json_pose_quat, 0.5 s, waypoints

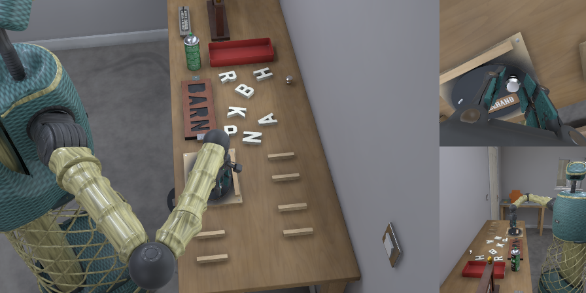R 488 -438 61, -1 1 -100, -93 -37 0, 39. Camera 7 -1323 1470, 31 56 -77, 85 -53 -4
{"arm": {"position": [0.488, -0.438, 0.061], "rotation": [0.003, -0.826, 0.563, 0.006], "gripper": 0.039}}

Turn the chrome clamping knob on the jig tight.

{"arm": {"position": [0.488, -0.439, 0.062], "rotation": [0.007, -0.997, 0.081, 0.000]}}
